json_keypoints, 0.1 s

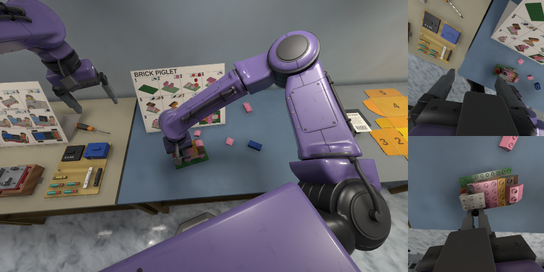R 415 -50 107, 1 0 -100, -8 -100 0, 14. L 559 146 340, 0 0 -100, 0 -100 0, 94. Base. Camera 113 -26 694, 50 -21 -84, -38 -92 0
{"right": {"points": [413.9, -49.9, 226.5, 416.3, -32.4, 106.6, 413.6, -66.6, 106.5]}, "left": {"points": [559.1, 145.5, 459.9, 559.3, 88.5, 339.9, 559.2, 202.5, 339.9]}, "base": [0.0, 0.0, 0.000]}

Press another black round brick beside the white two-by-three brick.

{"right": {"points": [415.1, -49.8, 234.4, 416.0, -39.4, 114.4, 414.4, -59.7, 114.4]}, "left": {"points": [560.2, 145.4, 459.3, 560.3, 88.4, 339.3, 560.2, 202.4, 339.3]}, "base": [-0.1, 0.0, -0.001]}
